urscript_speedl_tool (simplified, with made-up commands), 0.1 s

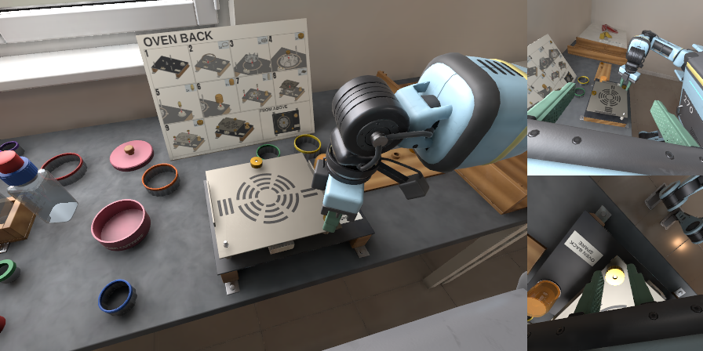R 120 381 242, 0 100 -1, -30 -1 -95, 35. L -296 67 235, 92 33 24, 25 0 -97, 110. Base. Head -14 49. Camera 1287, 0 75 66, 100 0 0

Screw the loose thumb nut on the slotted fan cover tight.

right: speedl(in_tool([0.000, 0.000, 0.000, 0.02, 0.03, -0.05]), a=5)
right: rq_move(175)
left: speedl(in_tool([0.000, 0.000, 0.000, 0.00, 0.00, 0.00]), a=5)
left: rq_move(0)
set_base([0.000, 0.000, 0.00])
set_head([0.00, 0.00])
